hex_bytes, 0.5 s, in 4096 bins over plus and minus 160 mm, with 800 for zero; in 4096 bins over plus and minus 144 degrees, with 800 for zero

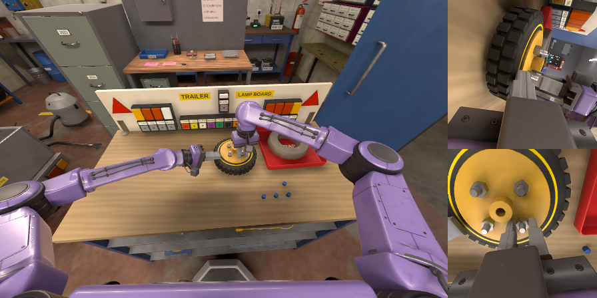R 80 494 415, 0 100 0, 98 0 21, 22. L -30 501 413, 85 36 38, 33 -93 15, 0. Base. Head -1 48. Camera 568, 0 74 67, 100 0 0

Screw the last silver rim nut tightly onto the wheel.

82F8587FF7FF7FC470C3F800800800800800800FFC800800800800800
